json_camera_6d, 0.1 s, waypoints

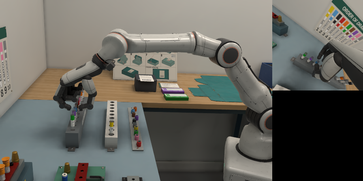R -225 74 991, -10 94 33, -99 -7 -10, 11, tips 24 44 154, 25 90 157, 9 61 105, -14 57 94, -30 55 85. Camera 514, 6 -94 -33
{"arm": {"position": [-0.225, 0.074, 0.991], "rotation": [0.068, 0.339, -0.938, -0.992, -0.074, -0.098], "gripper": 0.011, "thumb": [0.024, 0.044, 0.154], "index": [0.025, 0.090, 0.157], "middle": [0.009, 0.061, 0.105], "ring": [-0.014, 0.057, 0.094], "little": [-0.030, 0.055, 0.085]}}

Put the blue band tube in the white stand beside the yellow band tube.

{"arm": {"position": [-0.225, 0.075, 0.992], "rotation": [0.068, 0.339, -0.938, -0.992, -0.075, -0.099], "gripper": 0.003, "thumb": [0.024, 0.049, 0.154], "index": [0.025, 0.085, 0.157], "middle": [0.009, 0.061, 0.106], "ring": [-0.014, 0.057, 0.094], "little": [-0.030, 0.055, 0.085]}}
